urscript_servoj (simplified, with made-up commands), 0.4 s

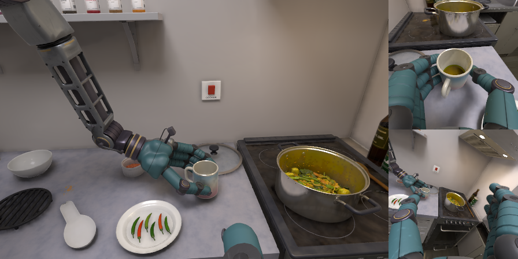R joints 26 22 3 138 101 65 -108, 631 -91 400, 64 77 -7, 72 -55 42, 202, tips 0 -119 232, 37 116 235, 0 116 235, -37 116 235. L joints 34 53 -12 99 97 53 -74, 774 410 40, 74 -48 -47, -54 -84 0, 78, tips 0 57 231, 37 -44 234, 0 -50 234, -37 -48 235. Torso joints 218. Camera 453 -116 527, 43 79 -44, 87 -48 -2
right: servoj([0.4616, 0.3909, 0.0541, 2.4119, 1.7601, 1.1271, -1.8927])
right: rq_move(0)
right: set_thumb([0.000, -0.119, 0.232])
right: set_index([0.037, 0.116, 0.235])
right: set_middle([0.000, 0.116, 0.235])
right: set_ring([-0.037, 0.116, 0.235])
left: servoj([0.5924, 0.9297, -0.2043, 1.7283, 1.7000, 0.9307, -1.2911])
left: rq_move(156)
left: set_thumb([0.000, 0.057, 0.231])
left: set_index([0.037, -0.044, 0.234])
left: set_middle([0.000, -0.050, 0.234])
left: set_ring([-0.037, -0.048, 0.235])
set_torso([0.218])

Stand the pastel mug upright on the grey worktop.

right: servoj([0.4625, 0.3921, 0.0538, 2.4113, 1.7594, 1.1286, -1.8931])
left: servoj([0.5967, 0.9540, -0.2021, 1.7144, 1.7126, 0.9237, -1.3051])
left: rq_move(174)
left: set_thumb([0.000, 0.035, 0.227])
left: set_index([0.037, -0.032, 0.232])
left: set_middle([0.000, -0.038, 0.232])
left: set_ring([-0.037, -0.036, 0.232])
